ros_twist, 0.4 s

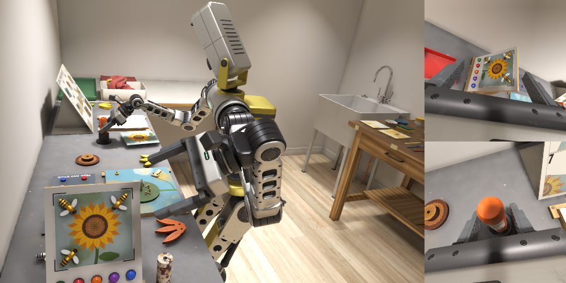R 564 -325 72, 75 15 -64, 20 -98 0, 54. L 300 619 352, 85 -10 -51, 14 -90 41, 110. Base. Camera 310 1116 660, -18 -90 -39, -98 14 12

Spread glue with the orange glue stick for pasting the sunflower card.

right_twist: {linear: {x: 0.003, y: 0.001, z: -0.002}, angular: {x: 0.00, y: 0.00, z: 0.00}}
right_gripper: {position: 0.014}
left_twist: {linear: {x: 0.000, y: 0.000, z: 0.000}, angular: {x: 0.00, y: 0.00, z: 0.00}}
left_gripper: {position: 0.110}
cmd_vel: {linear: {x: 0.000, y: 0.000}, angular: {z: 0.000}}
